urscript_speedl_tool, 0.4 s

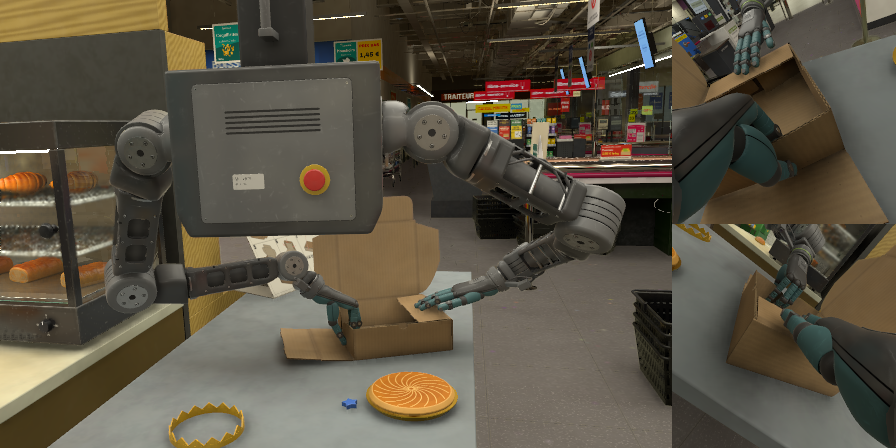R 279 489 1301, -28 96 4, -95 -28 13, 29, tips 55 104 74, 27 143 97, 5 154 102, -18 145 97. L 9 496 1262, 12 99 -11, -96 9 -28, 0, tips 16 -37 124, 22 -50 125, 4 -52 125, -13 -51 123. Base. Camera 1344, -1 17 99, 100 4 0

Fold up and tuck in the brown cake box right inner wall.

speedl(in_tool([0.002, 0.004, 0.005, 0.00, -0.01, 0.02]), a=5) # right
rq_move(180) # right
set_thumb([0.000, 0.000, 0.000]) # right
set_index([0.000, 0.000, 0.000]) # right
set_middle([0.000, 0.000, 0.000]) # right
set_ring([0.000, 0.000, 0.000]) # right
speedl(in_tool([0.011, -0.006, -0.068, 0.00, 0.00, 0.00]), a=5) # left
rq_move(217) # left
set_thumb([0.000, 0.050, 0.006]) # left
set_index([0.005, -0.044, 0.001]) # left
set_middle([0.000, -0.031, 0.001]) # left
set_ring([-0.005, -0.043, 0.006]) # left
set_base([0.000, 0.000, 0.000])
